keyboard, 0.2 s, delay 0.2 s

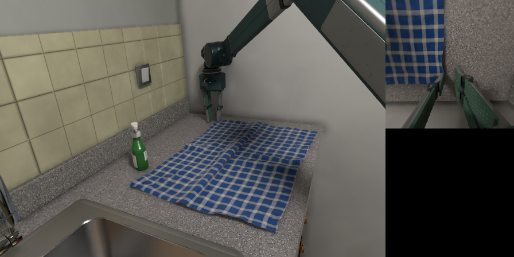R 74 423 1227, 1 100 -1, -86 1 51, 30. Camera 454, -3 36 93, 100 8 0

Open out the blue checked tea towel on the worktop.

> r3
